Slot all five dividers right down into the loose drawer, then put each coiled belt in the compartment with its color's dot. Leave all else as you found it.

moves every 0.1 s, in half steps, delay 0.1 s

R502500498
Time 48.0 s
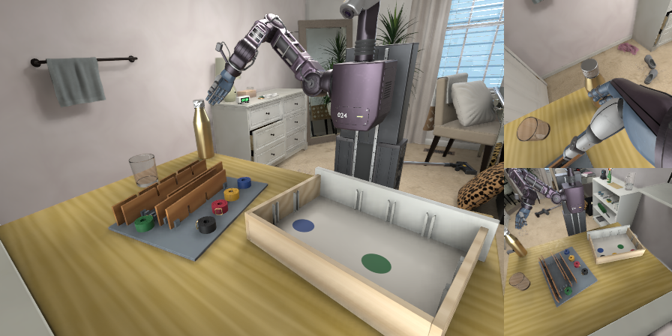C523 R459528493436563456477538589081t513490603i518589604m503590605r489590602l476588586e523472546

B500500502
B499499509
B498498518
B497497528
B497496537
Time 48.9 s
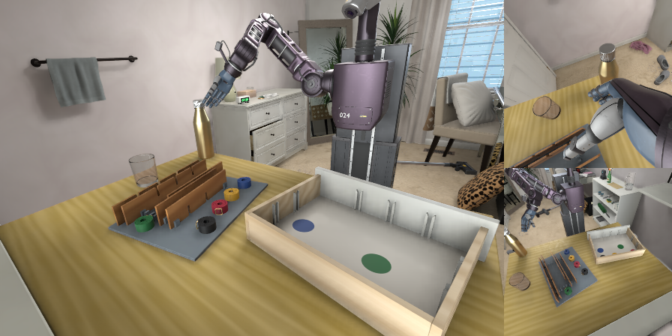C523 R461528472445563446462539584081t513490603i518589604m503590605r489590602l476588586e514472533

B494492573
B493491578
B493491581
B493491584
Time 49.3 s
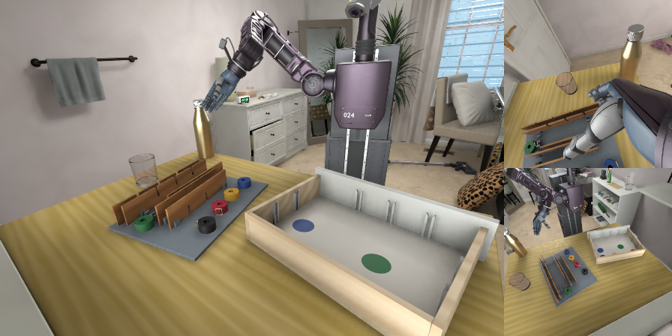C523 R468528446457563436445539574081t513490603i518589604m503590605r489590602l476588586e507472517

B493491586
B492491587
B492491588
B492491587
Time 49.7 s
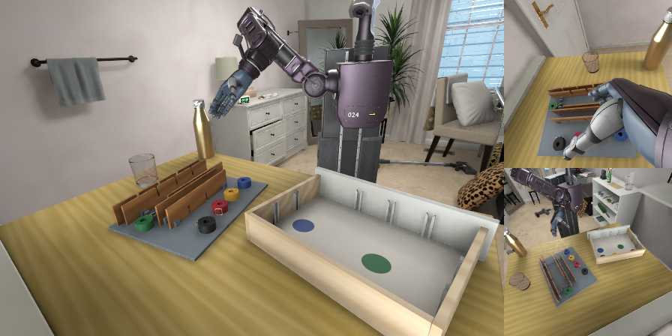C523 R483528419474563427429539559081t513490603i518589604m503590605r489590602l476588586e503472497

B493491584
B493491579
B493491576
B493492570
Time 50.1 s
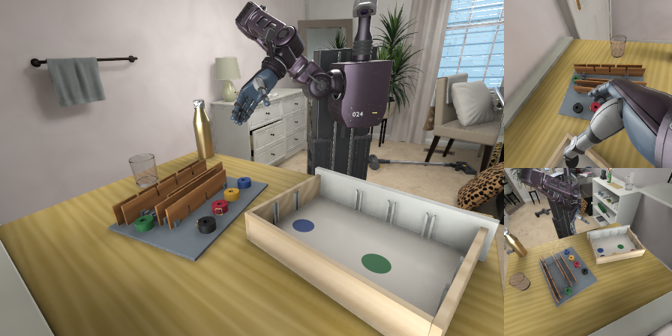C523 R502528397492563423417538541081t513490603i518589604m503590605r489590602l476588586e504472478

B494493565
B495494558
B496495550
B496496542
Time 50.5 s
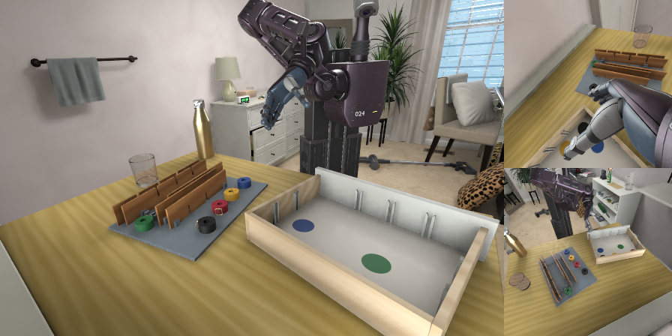C523 R520528384506563423411539525081t513490603i518589604m503590605r489590602l476588586e508472464

B497497533
B498497524
B499498514
hold
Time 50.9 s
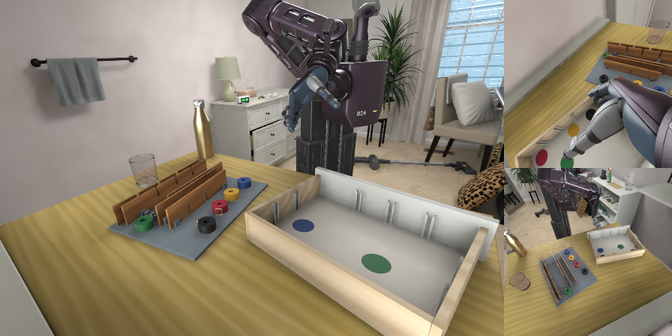C523 R530528379512563424409538517081t513490603i518589604m503590605r489590602l476588586e510472458

hold
hold
hold
hold
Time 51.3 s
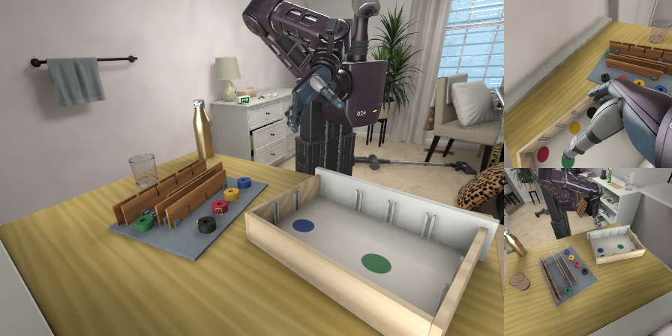C523 R531528379513563424409539517081t513490603i518589604m503590605r489590602l476588586e510472459

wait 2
Ri501500500r500489501l500497502
Rm501500500r500467495l501480506
Ri502500500m502500500r501448474l505453495
Rr502455458l506448471
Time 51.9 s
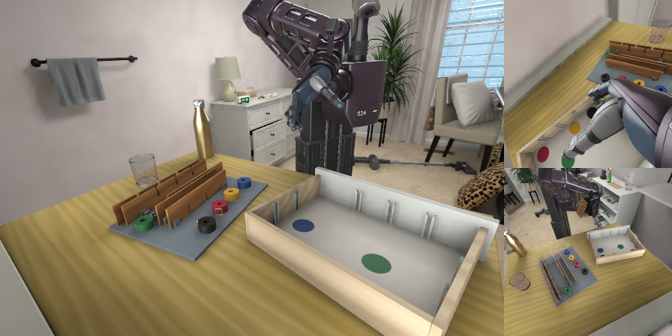C523 R531528379513563424409539517081t513490603i519589604m504590605r490557597l478566592e510472459

Rr502477459l504466461
Rr500495476l501490468
Rr500500492
Rt500502501i500498501m500498500r500500497
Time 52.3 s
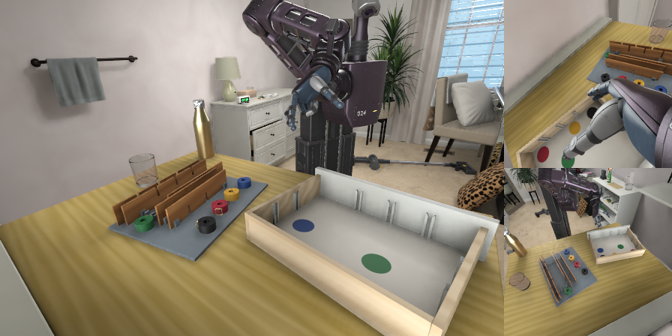C523 R531528379513563424409539517081t513489603i520589604m505590605r491534557l482533552e510472459

R493502505502500500500t500512501i500485501m500488500
R478506513506500501500i500486501
R452512525512500502500t500513501i500489500m500488500
R427516537516500502500t500511500i500491499m500488500
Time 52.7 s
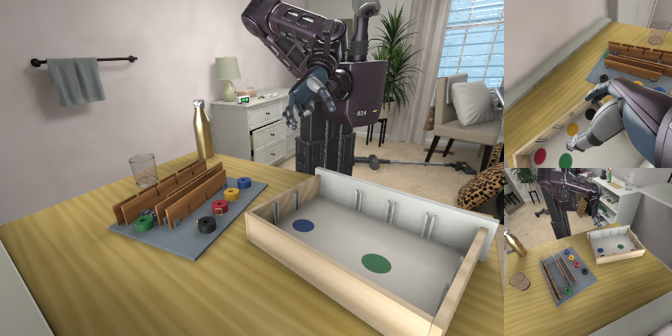C523 R526529381513566426409538518063t513501605i520575606m505578605r491534555l482533551e507473461

R404522548520500503500t500512500i500489500m500488500
R390526556524502504500t500512500i500489500m500488500
R382530559528502504500t500511500i500488500m500488500e480514564
R382530559530502505500t500510500i500488500m500488500
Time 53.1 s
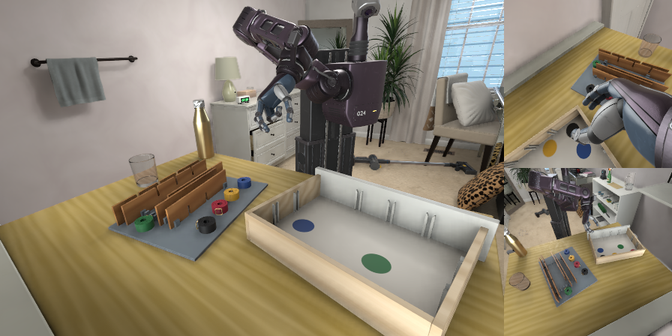C523 R506535391511576436409533523036t513515605i520562605m505563605r491534555l482533551e501478474

R380530558530502505500t500510500i500489500m500488500
R380530558528504504500t500509500i500494500m500494500
R378530558528504504500t500504500i500497500m500496500
R378530558528504502500t500500499
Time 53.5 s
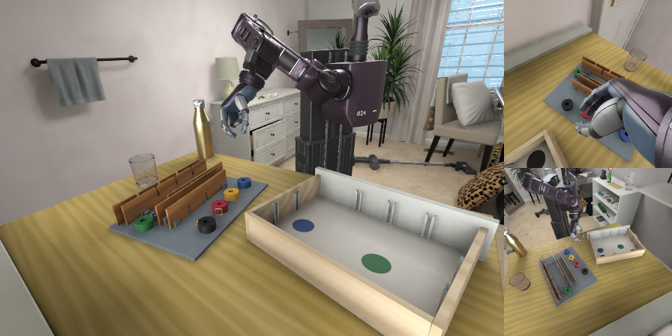C523 R483541402509587451408527530016t513525605i520552606m505553606r491534555l482533551e499480482

R378530558530504503500t500501500
R378528558530506503500t500502500
R378530558530506503500
R378530556530506501500
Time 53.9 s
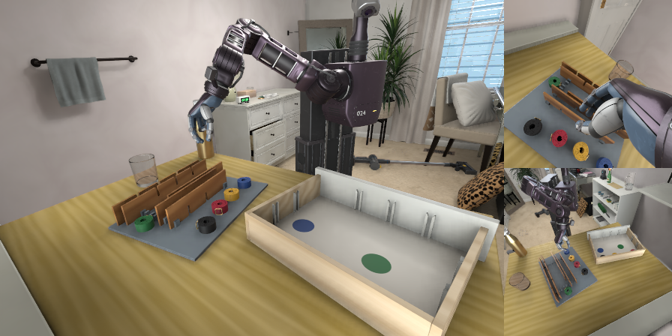C523 R460547413508594468409520537014t513526605i520552606m505552606r491534555l482533551e497483483

R378530556530506501500
R380530556530506501500
R384540555528506500500
R391554552526506500500
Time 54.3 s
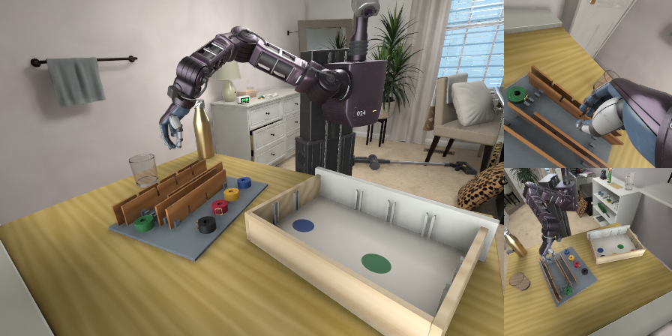C523 R437554425509599486411514543013t513527605i520552606m505552606r491534555l482533551e492491476

R417574538520506501500
R448590524514504502500
R478584509
R495564503
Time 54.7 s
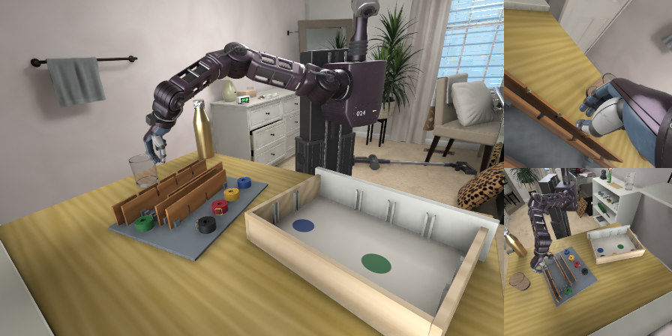C523 R425570431509599495412510546013t513527605i520552606m505552606r491534555l482533551e488502469

R502536500
hold
hold
hold
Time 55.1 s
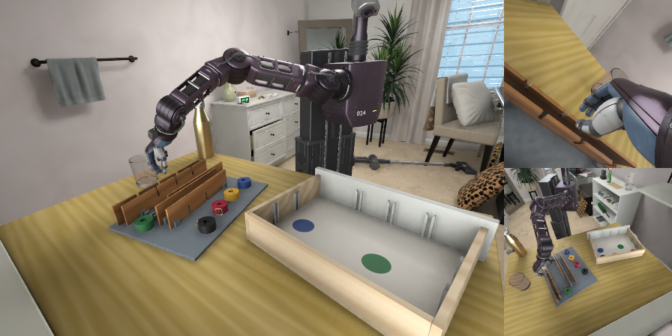C523 R425574431508600495412510546013t513527605i520552606m505552606r491534555l482533551e488504467

hold
hold
R504496499
R506496499
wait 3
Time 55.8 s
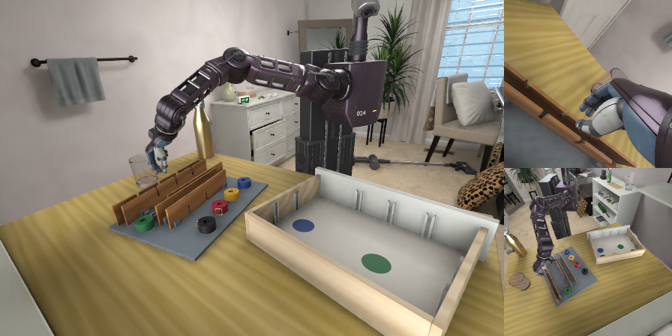C523 R425574431508600495412510546013t513527605i520552606m505552606r491534555l482533551e488503468

R502506498
R502516498
R502522498
R502522498
R502522498
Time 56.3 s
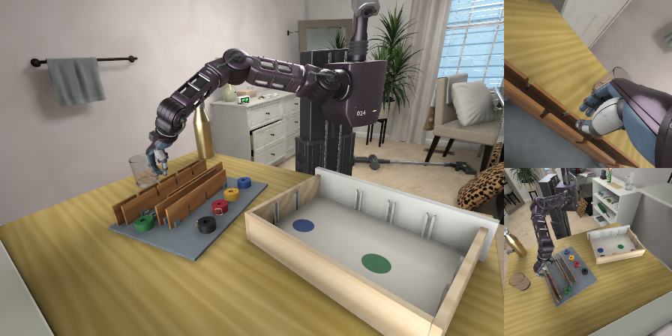C523 R425577430508600495412510546013t513527605i520552606m505552606r491534555l482533551e488505467

R502522500
R500518502
R500514502
R498510502
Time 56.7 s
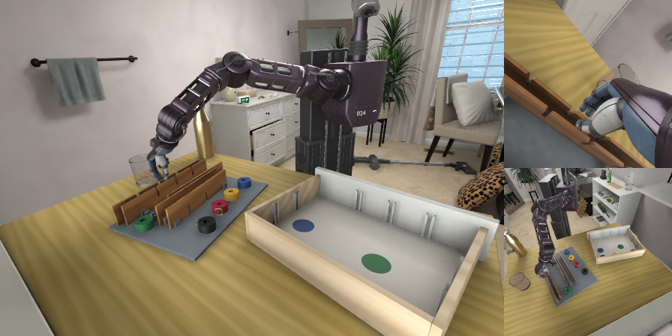C523 R424581431508600495412510546013t513527605i520552606m505552606r491534555l482533551e487507465

R500510502
R500508502
R500506500t500506500i500494500m500494500
R502504500
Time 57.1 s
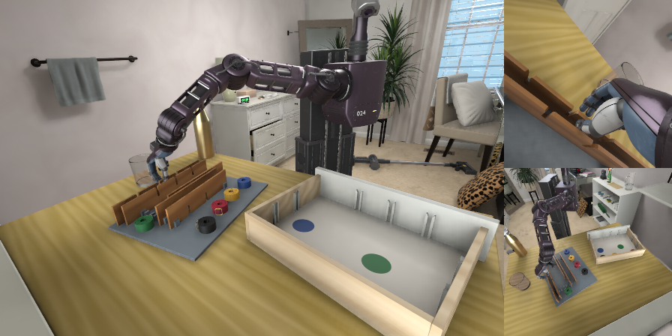C523 R424583431509600495412510546013t513527605i520552606m505552606r491534555l482533551e487509465

Ri500494500m500494500
R506502499t500506499i500494499m500494499
R506500499t500505498i500497499m500498499l501500499
Rt501511496i499495498m500496497r500500498l501500498
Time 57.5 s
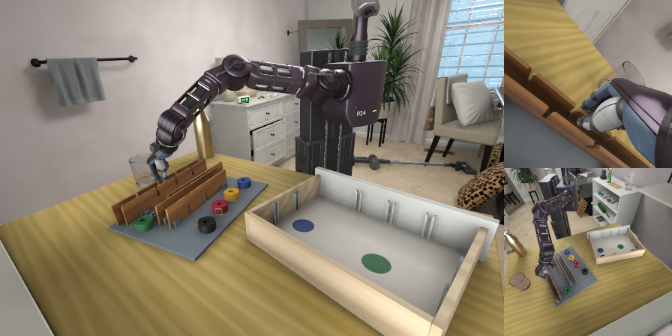C523 R424584431508600495412510546003t513530605i520546606m505546606r491534555l482533551e487509465

Rt502517493i498494497m499494496
Ri498493497r500500497l501500498
Rt501516494i498492497m499493497l501500498
Rr500500498
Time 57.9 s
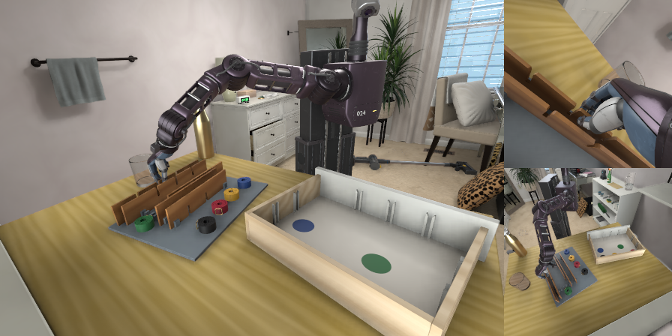C523 R424584431508600495412510546001t513532604i520546606m505546605r492534553l483533548e487509465

R504490499r500500498l500500498
R504476499e499498508
R502450500r500500498l500500498
R504424501
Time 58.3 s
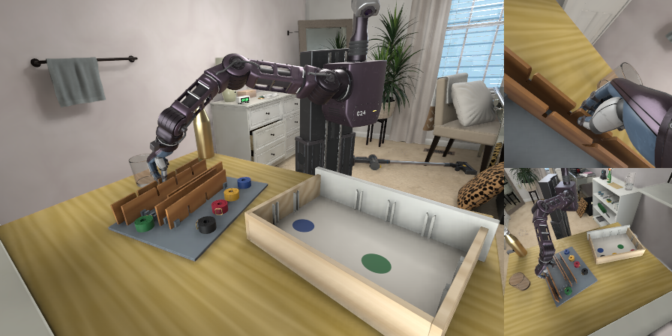C523 R424580430508600495412510546002t513532604i520546606m505546605r492533551l482533546e487507466

R506402499r500500498l500501498
R509394495500498500500
R527404482502492502500
R556424462503484505500r500501499l500501499e524440502
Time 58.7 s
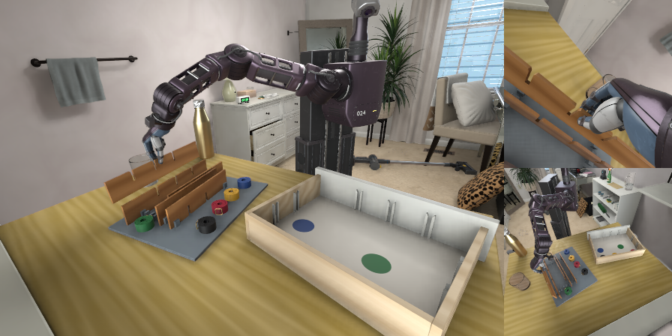C523 R425562430508600496411509545001t513532604i520546606m505546605r492533549l482534544e489498470

R588452441503474507500e529436496
R607474425505468507500e528448490
R616490419505466509500
R616498419503466509500r500501499l500501499
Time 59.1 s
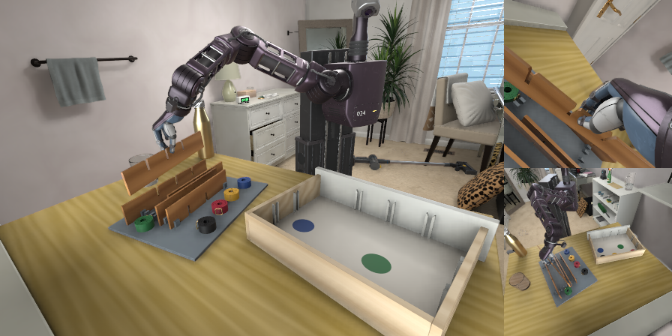C523 R443555417503600500404503528001t513532604i520546606m505546605r492534548l482535543e495488468

R618500419503466509500e528466462
R620498419503466509500e529470454
R620500419503466507500e526480451
R620498419499464506500r499501499e528484450
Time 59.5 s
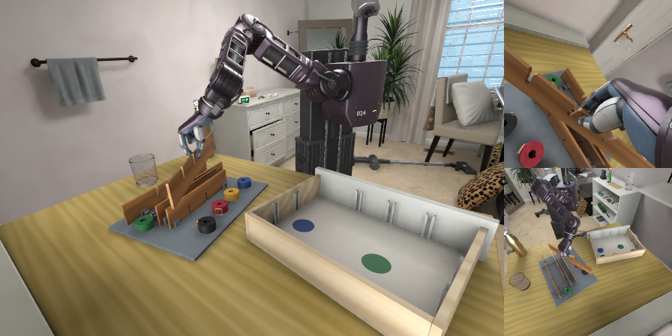C523 R465555402496600503400496506001t513532604i520546606m505546605r492535547l481535543e500482461

R617500421499464504500e535482443
R617500421499466504500e535488441
R618500419500466502500e530500440
R616500419500466502500e528506439
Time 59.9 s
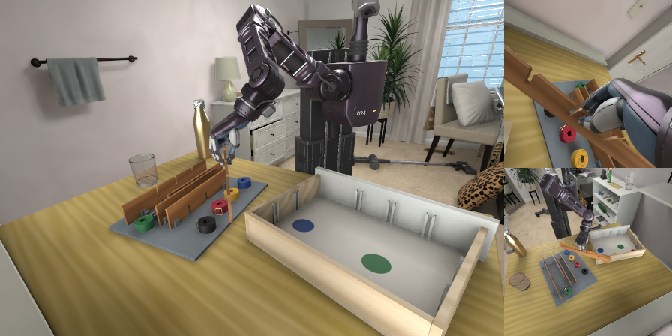C523 R487555387493600502402493483001t513532604i520546606m505546605r491536547l481536543e507479450

R615500421498466500500e531508440
R615502421498466498500e538508437
R615500421498464498500
R616500419500464498500
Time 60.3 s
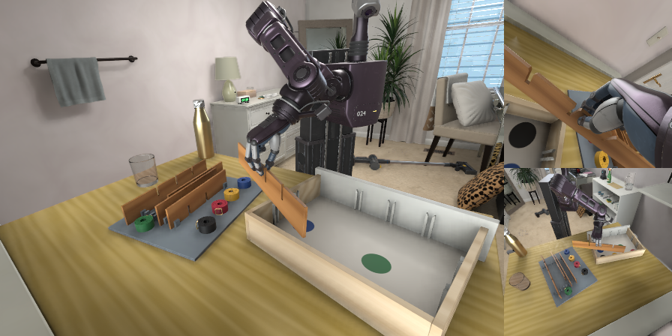C523 R508555372492600500408493461001t513532604i520546606m505546605r491536547l481536543e514480438

R615500421500464498500e546516438
R615502421501466496500
R604510427499468496500t502515494i498491496
R591524435499472496500e541534446
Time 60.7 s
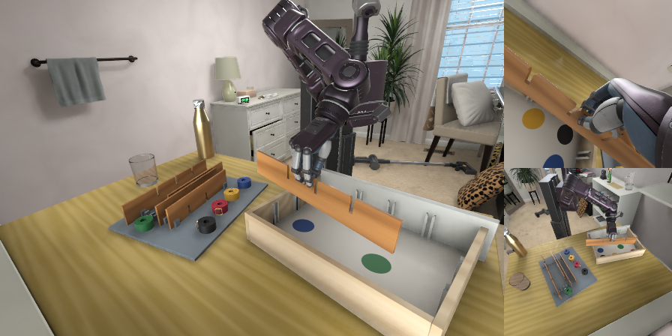C523 R530556357493600500419494442001t513532604i520546606m505546605r491536547l481536543e525482426

R566536453498480498500e525538457
R534540475498490498500e511534469
R509530491498496500500
R502514500
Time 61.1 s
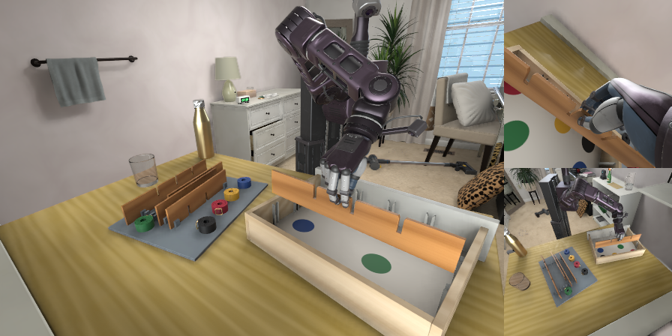C523 R538564351494600499424495435001t513532604i520545605m505546605r491536547l481536543e529488419

hold
hold
R500498502
hold
hold
